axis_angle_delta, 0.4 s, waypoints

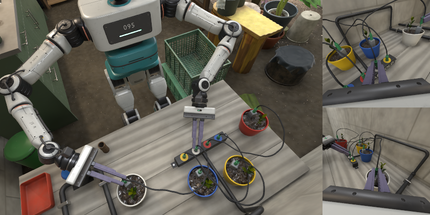R 663 -241 145, 59 70 -40, 76 -65 -1, 11. L 641 83 71, 74 -43 -52, -50 -87 0, 11. Camera 845 -121 804, -51 16 -84, 39 92 -6

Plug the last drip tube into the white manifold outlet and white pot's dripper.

right position: 0.0 0.0 -1.2; rotation: -0.96 0.29 0.01 0.7; gripper: 0.0
left position: 0.0 0.1 -1.2; rotation: 0.35 0.94 0.03 0.8; gripper: 0.0
